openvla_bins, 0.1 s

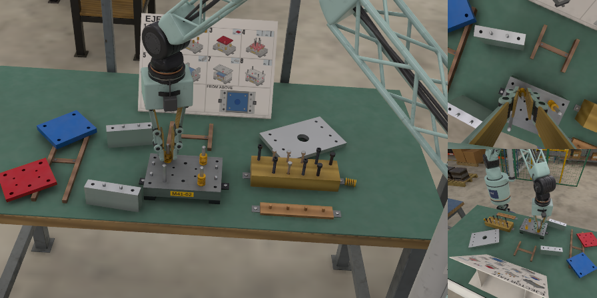R -151 3 1561, -5 78 63, 97 -10 21, 20. Base. Camera 1069, 5 -78 -63

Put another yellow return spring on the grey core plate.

128 128 128 128 128 128 48 128 128 128
